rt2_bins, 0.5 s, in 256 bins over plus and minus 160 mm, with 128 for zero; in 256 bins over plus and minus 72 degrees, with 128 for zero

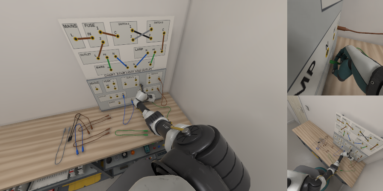R 513 -579 61, 42 -26 -87, -52 -85 0, 0, tips 15 36 105, 19 56 108, 6 45 62, -10 43 56, -22 42 50. Base. Head -43 43. Camera 48 -60 750, 54 -50 -68, -68 -73 0

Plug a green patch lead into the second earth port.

0 123 129 127 128 128 128 254 123 108 141 124 147 143 128 128 128 128 128 128 128 128 128 128 128 128 128 128
